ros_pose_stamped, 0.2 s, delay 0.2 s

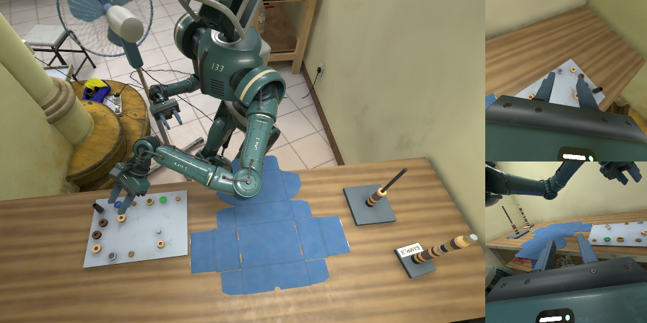R 304 -19 162, 11 99 1, 99 -11 1, 42. L 616 233 234, 75 15 -64, 20 -98 0, 42. Base. Camera 505 703 967, -33 -43 -84, -80 60 1
right_pose: {position: {x: 0.3039, y: -0.0186, z: 0.1619}, orientation: {x: -0.523, y: -0.470, z: -0.531, w: 0.472}}
right_gripper: {position: 0.0419}
left_pose: {position: {x: 0.6155, y: 0.2327, z: 0.2337}, orientation: {x: -0.902, y: -0.091, z: -0.420, w: 0.043}}
left_gripper: {position: 0.0420}
base: {forward: 0.0000, left: 0.0000, turn_left: 0.000}

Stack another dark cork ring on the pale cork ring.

right_pose: {position: {x: 0.3031, y: -0.0176, z: 0.1623}, orientation: {x: -0.523, y: -0.471, z: -0.531, w: 0.472}}
left_pose: {position: {x: 0.6147, y: 0.2332, z: 0.2342}, orientation: {x: -0.901, y: -0.091, z: -0.421, w: 0.042}}
base: {forward: 0.0169, left: -0.0085, turn_left: -0.047}
